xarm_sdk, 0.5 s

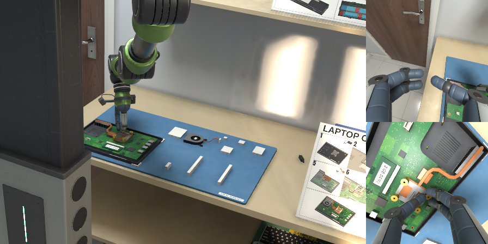R 494 109 899, 5 3 -100, 76 65 6, 1, tips 0 -10 146, 12 7 146, -12 9 147. L 461 372 1118, 71 15 -68, 18 -98 -2, 12, tips 0 15 129, 12 -14 130, -12 -14 131. Base. Camera -997 -737 1854, 82 33 -47, 41 -91 7
right.set_servo_cartesian([494.5, 109.1, 899.2, 176.7, 0.5, 130.3])
right.set_gripper_position(5)
right.move_thumb(0.0, -10.3, 145.7)
right.move_index(11.5, 6.5, 146.0)
right.move_middle(-11.5, 8.6, 146.8)
left.set_servo_cartesian([461.2, 371.5, 1117.6, -178.2, -46.8, 9.1])
left.set_gripper_position(84)
left.move_thumb(0.0, 15.2, 129.3)
left.move_index(11.5, -14.4, 130.1)
left.move_middle(-11.5, -14.3, 130.5)
base.move(0.0, 0.0, 0.0)

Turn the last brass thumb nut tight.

right.set_servo_cartesian([493.9, 112.3, 899.3, 176.6, -0.3, 57.9])
right.set_gripper_position(0)
right.move_thumb(0.0, -3.4, 143.1)
right.move_index(11.5, 4.6, 145.0)
right.move_middle(-11.5, 2.6, 144.5)
left.set_servo_cartesian([461.1, 371.3, 1117.7, -178.1, -46.8, 9.1])
left.move_thumb(0.0, 14.5, 129.1)
left.move_index(11.5, -14.5, 130.1)
left.move_middle(-11.5, -13.7, 130.4)
base.move(0.3, 0.1, 0.0)
